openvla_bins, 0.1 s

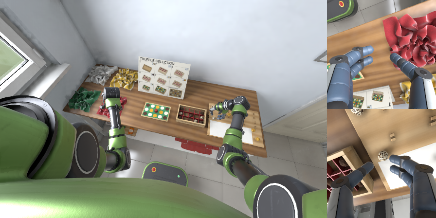R 398 50 936, -1 49 87, 87 43 -24, 31, tips 0 -25 145, 12 24 146, -12 24 147. L -340 -10 887, 0 49 87, -81 -51 29, 32, tips 0 25 145, 12 -24 146, -12 -24 147. Base. Camera 1709, 0 -49 -87

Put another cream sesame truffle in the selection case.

128 128 128 128 128 128 64 128 128 128 128 128 128 128 128 128 128 128 128 128 128 128 64 128 128 128 128 128 128 128 128 128 128 128 128
